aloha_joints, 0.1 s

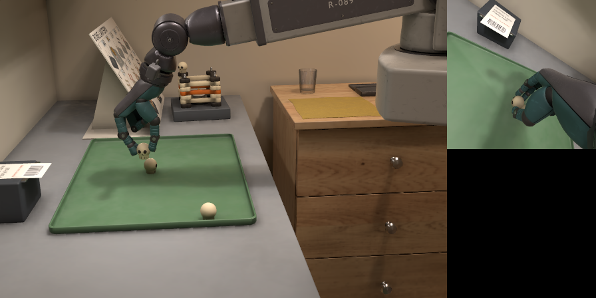R joints -24 80 34 -7 -56 19, 574 231 77, -22 -2 -98, 97 13 -22, 21, tips 15 28 122, 24 64 123, 6 63 123, -8 28 66, -17 31 58. Torso joints 709. Base. Camera -7 1170 431, 38 -87 -31, -92 -39 -2
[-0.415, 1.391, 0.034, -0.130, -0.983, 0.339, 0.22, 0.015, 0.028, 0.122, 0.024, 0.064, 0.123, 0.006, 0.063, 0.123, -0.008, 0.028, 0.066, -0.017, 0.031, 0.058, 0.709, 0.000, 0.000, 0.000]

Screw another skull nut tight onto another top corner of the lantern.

[-0.303, 1.422, 0.025, 0.013, -0.996, -0.011, 0.07, 0.016, 0.038, 0.119, 0.023, 0.059, 0.122, 0.006, 0.058, 0.121, -0.008, 0.028, 0.064, -0.016, 0.031, 0.058, 0.709, 0.000, 0.000, 0.000]
